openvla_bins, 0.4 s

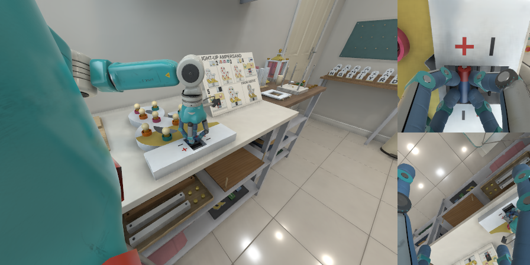R 186 -121 62, 0 83 56, -62 -44 65, 126, tips 0 -73 123, 72 0 123, 0 72 123, -72 0 123. L -18 18 459, 0 82 58, 99 9 -14, 17, tips 0 16 122, 14 0 122, 0 -15 122, -16 0 122. Base. Head 52 34. Camera 319, 0 -82 -57

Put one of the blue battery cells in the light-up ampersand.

128 128 128 128 128 128 255 128 128 128 128 128 128 128 128 128 128 128 128 127 120 122 128 128 128 42 128 129 129 131 128 129 128 126 129 127 128 129 128 128 128 128 128
